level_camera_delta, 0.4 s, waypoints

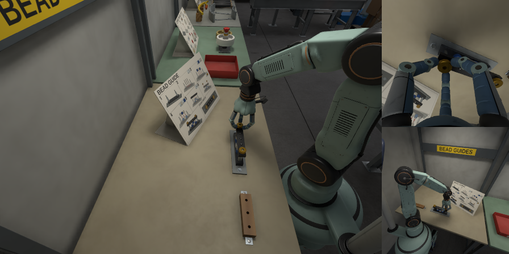R 218 598 606, 0 100 0, -22 0 -98, 28, tips 0 -24 146, 18 10 147, -18 12 147. Base. Camera 703, -1 71 70, 100 1 0

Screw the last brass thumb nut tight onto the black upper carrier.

R501500501500602500482t500511496i488494494m514490493 B500500500
